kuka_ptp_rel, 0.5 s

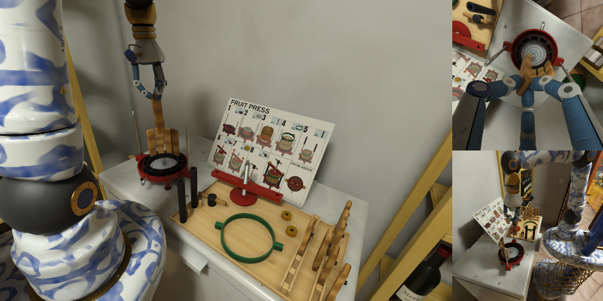R joints -26 8 7 96 -4 77 -54, 407 206 331, 2 -5 -100, 4 100 -5, 8, tips 0 -17 146, 8 5 145, -8 5 144. Torso joints 585. Base. Camera 9 -330 514, 72 48 -50, 58 -81 5

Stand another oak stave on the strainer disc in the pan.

PTP_REL {A1 -4.43, A2 7.28, A3 6.17, A4 -8.40, A5 -2.66, A6 1.90, A7 -15.04}
GRIP(0.0)
